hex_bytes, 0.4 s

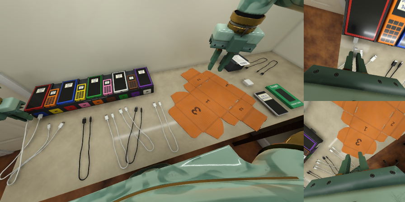R 232 234 309, 0 100 0, 97 0 -24, 24. L -567 425 193, -1 100 3, 96 0 27, 11. Base. Camera 1266, 0 83 56, 100 0 0

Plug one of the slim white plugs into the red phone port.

800800800800800800C75883800813800800800F30800800800
